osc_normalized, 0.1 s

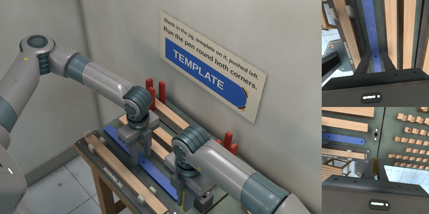R 480 -59 936, -2 1 -100, -1 -100 -1, 12. L 537 205 839, 0 0 -100, 100 0 0, 44. Base. Camera 86 -416 1861, 46 52 -72, 75 -66 -1

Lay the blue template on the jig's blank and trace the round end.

[0.000, 0.000, 0.000, 0.000, 0.000, 0.000, 1.00, -0.002, -0.003, -0.034, 0.000, 0.000, 0.000, 0.31, 0.000, 0.000, 0.000]
